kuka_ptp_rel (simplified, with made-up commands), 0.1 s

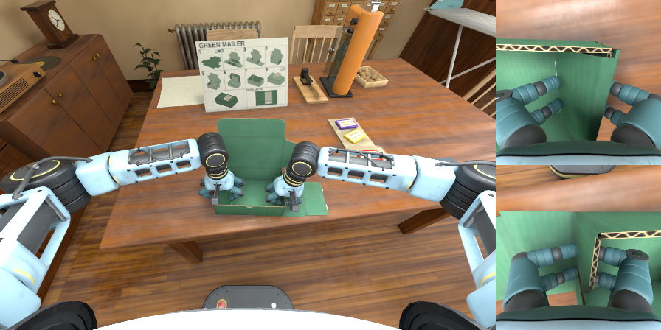R joints 73 43 -95 109 76 -71 -22, 416 -108 -3, 0 14 -99, 1 99 14, 0, tips 19 -6 107, 19 7 108, -19 6 107, -19 -6 107. L joints 69 33 -87 104 71 -85 -20, 427 82 15, 0 -2 -100, 1 100 -2, 40, tips 19 28 112, 19 -29 113, -19 -29 113, -19 28 112. Torso joints 624. Base. Head 0 52. Camera 129 0 558, 62 0 -79, 0 -100 0

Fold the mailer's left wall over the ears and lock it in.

L: PTP_REL {A1 -0.13, A2 0.20, A3 -0.04, A4 0.01, A5 -0.11, A6 0.14, A7 -0.15}
L: GRIP(40.3)
L: SET_thumb({thumb_x 0.0, thumb_y 2.4, thumb_z 3.4})
L: SET_ring({ring_x 0.0, ring_y 2.5, ring_z 1.6})
